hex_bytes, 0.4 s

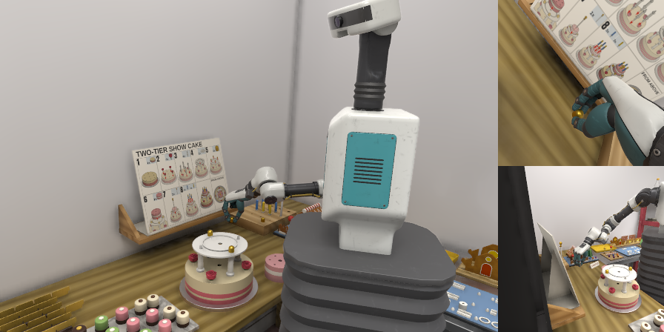R -46 546 1333, -11 98 14, -91 -16 38, 9, tips 14 33 124, 24 56 125, 6 58 125, -10 42 57, -22 41 51. Base. Camera 691, 1 25 97, 100 -4 0

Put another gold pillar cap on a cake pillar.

BF18E463582F8484B0FFF800800800800800800800800800800800800800800800800800800
